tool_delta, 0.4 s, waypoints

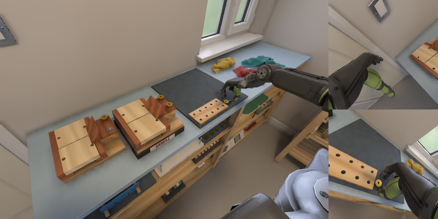R 321 472 584, -1 100 4, -47 -4 88, 35, tips 15 22 124, 24 72 125, 6 72 126, -10 40 66, -21 39 59. L -501 200 178, 1 100 0, 45 0 -89, 96, tips 15 12 123, 21 -106 124, 4 -106 125, -13 -107 122, -28 -104 102. Base. Camera 518, 0 69 73, 100 0 0

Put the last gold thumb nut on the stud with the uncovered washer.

R502501521500500500499t500500500i499500499m500501500r500500500l500500499 L500500500t500499500 B500500500
